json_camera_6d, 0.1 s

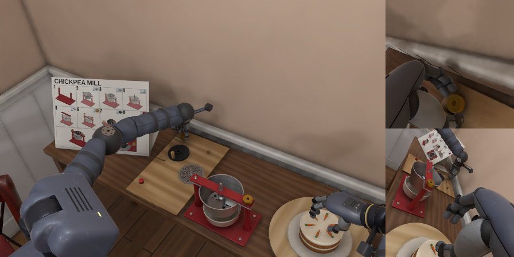R 342 240 989, -14 54 83, -65 -69 33, 36, tips 15 21 124, 24 73 126, 6 72 125, -10 40 66, -21 39 60. L -36 19 1575, 9 74 67, 35 60 -72, 34, tips 15 -21 125, 23 -71 126, 6 -71 125, -10 -40 66, -21 -39 60. Camera 1096, -9 -74 -67
{"right": {"position": [0.342, 0.240, 0.989], "rotation": [-0.749, 0.494, -0.442, -0.648, -0.686, 0.332], "gripper": 0.036, "thumb": [0.015, 0.021, 0.124], "index": [0.024, 0.073, 0.126], "middle": [0.006, 0.072, 0.125], "ring": [-0.010, 0.040, 0.066], "little": [-0.021, 0.039, 0.060]}, "left": {"position": [-0.036, 0.019, 1.575], "rotation": [0.932, -0.296, 0.209, 0.352, 0.604, -0.715], "gripper": 0.034, "thumb": [0.015, -0.021, 0.125], "index": [0.023, -0.071, 0.126], "middle": [0.006, -0.071, 0.125], "ring": [-0.010, -0.040, 0.066], "little": [-0.021, -0.039, 0.060]}}

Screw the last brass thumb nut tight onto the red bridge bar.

{"right": {"position": [0.342, 0.240, 0.989], "rotation": [-0.749, 0.494, -0.442, -0.648, -0.686, 0.332], "gripper": 0.036, "thumb": [0.015, 0.021, 0.124], "index": [0.023, 0.073, 0.126], "middle": [0.005, 0.072, 0.125], "ring": [-0.010, 0.040, 0.066], "little": [-0.021, 0.039, 0.060]}, "left": {"position": [-0.035, 0.024, 1.579], "rotation": [0.932, -0.297, 0.209, 0.353, 0.604, -0.715], "gripper": 0.026, "thumb": [0.015, -0.025, 0.124], "index": [0.023, -0.065, 0.126], "middle": [0.006, -0.066, 0.125], "ring": [-0.010, -0.040, 0.065], "little": [-0.021, -0.039, 0.060]}}
